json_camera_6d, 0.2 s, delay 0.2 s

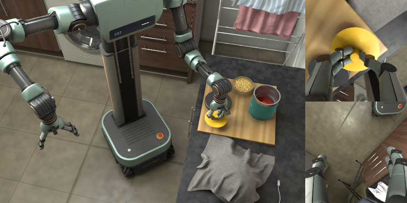R -384 154 1407, 3 60 80, 89 -38 26, 126, tips 0 -75 146, 12 74 147, -12 74 147. L 322 77 1749, 3 60 80, -89 38 -26, 12, tips 0 15 145, 12 -15 146, -12 -15 146. Base. Camera 1525, -3 -60 -80
{"right": {"position": [-0.384, 0.154, 1.407], "rotation": [-0.459, -0.704, 0.542, 0.888, -0.382, 0.256], "gripper": 0.126, "thumb": [0.000, -0.075, 0.146], "index": [0.012, 0.074, 0.147], "middle": [-0.012, 0.074, 0.147]}, "left": {"position": [0.322, 0.077, 1.749], "rotation": [0.459, 0.702, -0.544, -0.888, 0.383, -0.256], "gripper": 0.012, "thumb": [0.000, 0.015, 0.145], "index": [0.012, -0.015, 0.146], "middle": [-0.012, -0.015, 0.146]}, "base": [0.000, 0.000, 0.000]}

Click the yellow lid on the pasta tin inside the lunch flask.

{"right": {"position": [-0.383, 0.153, 1.407], "rotation": [-0.459, -0.704, 0.541, 0.888, -0.381, 0.257], "gripper": 0.126, "thumb": [0.000, -0.075, 0.146], "index": [0.012, 0.074, 0.147], "middle": [-0.012, 0.074, 0.147]}, "left": {"position": [0.384, -0.001, 1.772], "rotation": [0.459, 0.704, -0.541, -0.888, 0.382, -0.257], "gripper": 0.000, "thumb": [0.000, 0.005, 0.141], "index": [0.012, -0.008, 0.144], "middle": [-0.012, -0.008, 0.144]}, "base": [0.000, 0.000, 0.000]}
